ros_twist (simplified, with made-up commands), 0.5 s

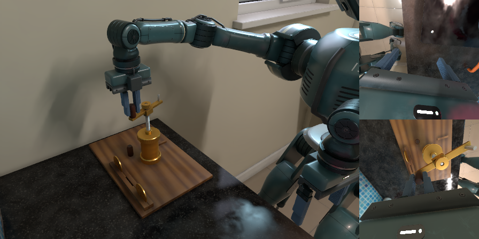R 605 -226 234, 1 -2 -100, -98 -22 0, 20. L 339 198 159, 0 0 -100, 100 4 0, 100. Base. Camera 733 402 586, -34 -78 -52, -91 40 -1

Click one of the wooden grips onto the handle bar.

right_twist: {linear: {x: 0.000, y: 0.000, z: -0.005}, angular: {x: 0.01, y: -0.01, z: -0.02}}
right_gripper: {position: 0.036}
left_twist: {linear: {x: 0.000, y: 0.000, z: 0.000}, angular: {x: 0.00, y: 0.00, z: 0.00}}
left_gripper: {position: 0.100}
cmd_vel: {linear: {x: 0.000, y: 0.000}, angular: {z: 0.000}}
